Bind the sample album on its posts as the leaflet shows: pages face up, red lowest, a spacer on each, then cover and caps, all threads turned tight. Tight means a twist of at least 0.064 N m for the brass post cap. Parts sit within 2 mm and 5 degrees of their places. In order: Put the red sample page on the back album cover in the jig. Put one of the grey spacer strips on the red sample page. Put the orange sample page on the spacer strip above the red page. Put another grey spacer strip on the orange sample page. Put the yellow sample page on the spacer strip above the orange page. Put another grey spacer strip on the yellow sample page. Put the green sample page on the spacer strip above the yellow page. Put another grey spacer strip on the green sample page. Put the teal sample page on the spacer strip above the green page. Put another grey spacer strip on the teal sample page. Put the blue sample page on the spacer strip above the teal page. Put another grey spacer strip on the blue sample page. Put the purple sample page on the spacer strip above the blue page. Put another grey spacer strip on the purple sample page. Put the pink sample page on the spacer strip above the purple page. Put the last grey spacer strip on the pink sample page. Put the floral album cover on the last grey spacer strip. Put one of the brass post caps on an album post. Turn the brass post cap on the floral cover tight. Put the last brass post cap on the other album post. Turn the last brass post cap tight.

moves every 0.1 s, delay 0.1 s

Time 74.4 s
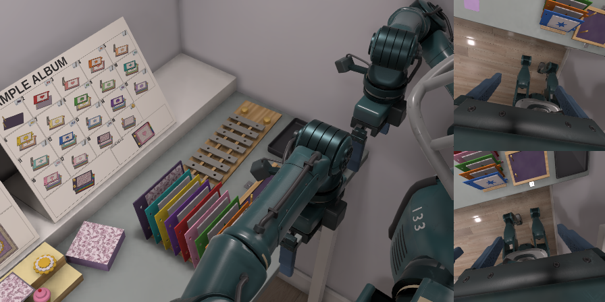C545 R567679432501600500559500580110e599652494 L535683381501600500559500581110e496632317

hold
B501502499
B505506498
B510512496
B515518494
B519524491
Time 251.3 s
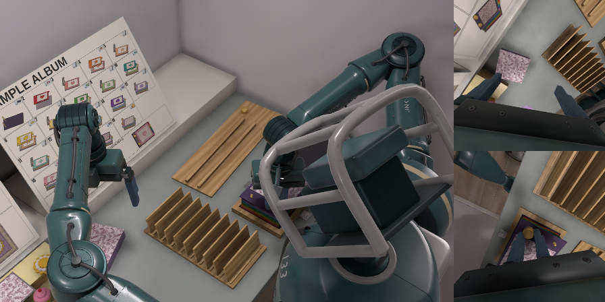C545 R531745454500600500400500492020e593669491 L442723437513599494598487488110e447681368

hold
R499500500500500500510
R499500500500500500508
R500500500
hold
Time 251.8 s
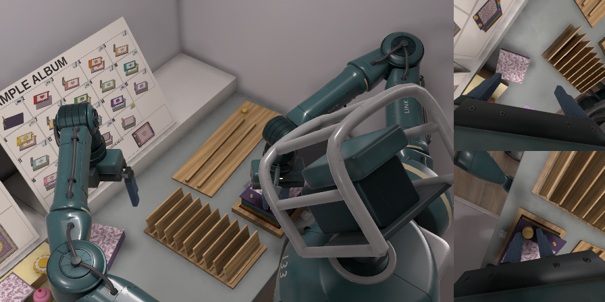C545 R530745454500600500400500492028e593669491 L442723437513599494598487487110e447681368

hold
R501501497
R501501494500496500500
R501501495500477500500
R500500499501457500500
R500500500501447500500
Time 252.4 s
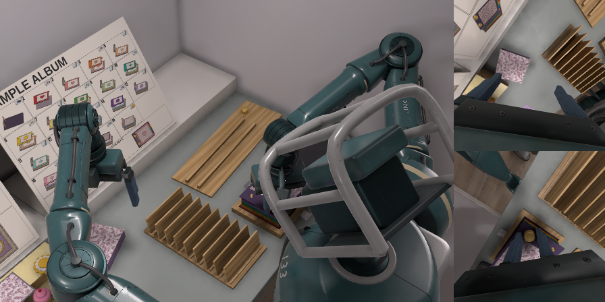C545 R531745452500600500405500470028e592669491 L442723437513599494598487487110e447681368

R500500500500445500500e500503501
R500500500500445500500
R500500500501445500500
R500501500501445500500
R500500501500445500500e500503500
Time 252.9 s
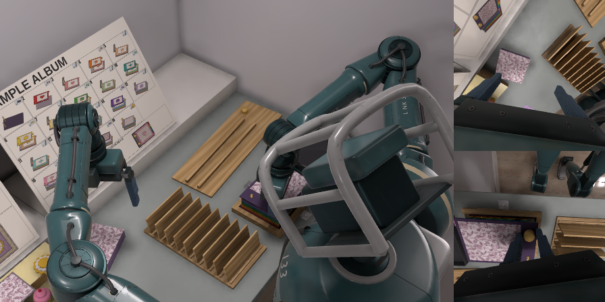C545 R531745452500600500475500403028e592672492 L442723437513599494598487487110e447681368

R500500501500445500500
R500500500501445500500
R500500500501445500500
R500500500500445500500e500502500
R500500500500445500500
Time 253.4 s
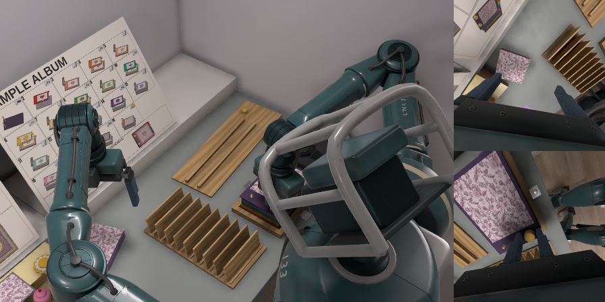C545 R531745452500600500576500435028e592675493 L442723437513599494598487488110e447681368

R500500500501444500500
R500500500501444499500
R500500500500445499500e499502501
R500500500500445500500
R500500500500445500500
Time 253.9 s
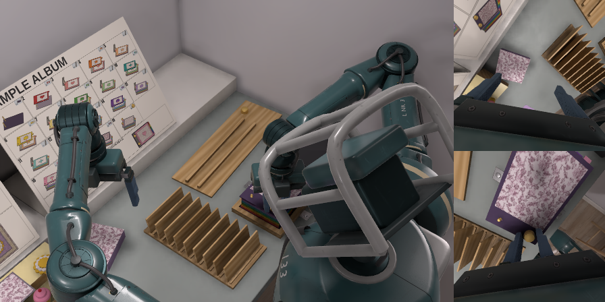C545 R531745452500600500595500532028e592677494 L442723437513599494598487487110e447681368

R500500500501445500500e499502500
R500500500501445500500
R500500500500445500500
R500500500500445500500e500502500
R500500500501445500500
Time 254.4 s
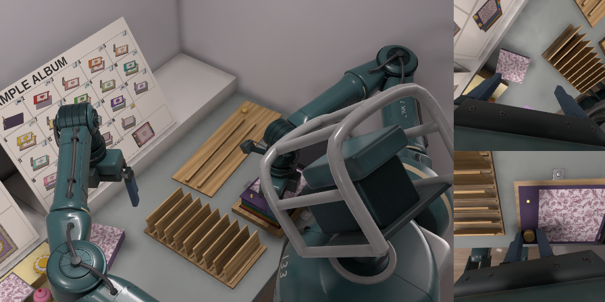C545 R531745452500600500523500597028e593679494 L442723437513599494598487488110e447681368

R500500500501448500500
R500500500500467500500
R500500500500488500500
hold
hold
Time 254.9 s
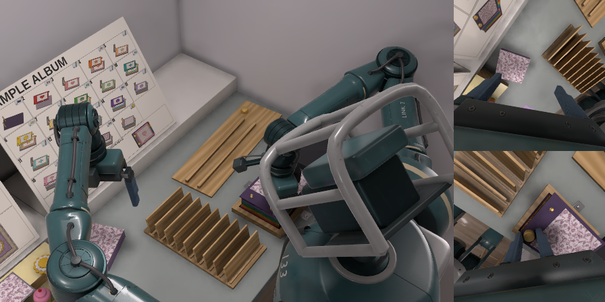C545 R531745452500600500473500596028e593680494 L442723437513599494598487487110e447681368

R500500500500500500488
hold
hold
hold
R500500500500504500500
R500500500500522500493e500496499
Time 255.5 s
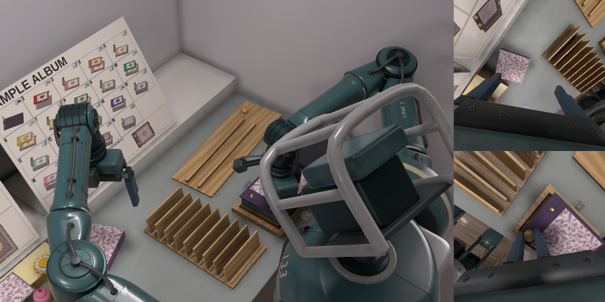C545 R531745452500600500474500597021e593680494 L442723437513599494598487487110e447681368

R500500500500542500504
R500500500500552500500
R500500500499554500500e500496499
R500500500499554500500
R500500501500553500500
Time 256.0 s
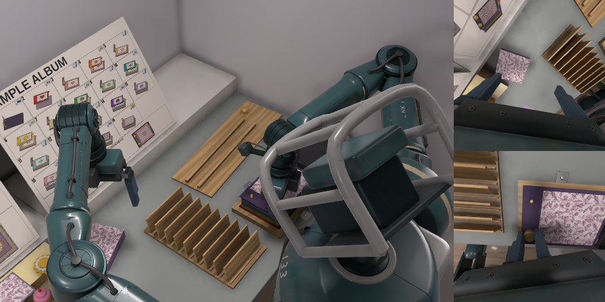C545 R531745452500600500552500585021e592678494 L442723437513599494598487487110e447681368

R500500501500553500500e500496499
R500500500500554501500
R500500500499554501500
R500500500499553500500e500496499
R500500500499553500500
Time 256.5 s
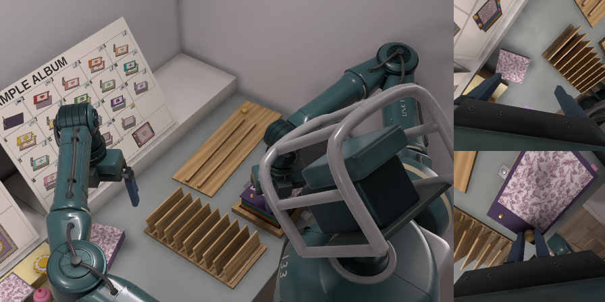C545 R531745452500600500600500503020e592676493 L442723437513599494598487487110e447681368

R500500500500554500500
R500500500500554500500e498495498
R500500500500554500500
R500499500500554500500
R500499500499554500500e500495498
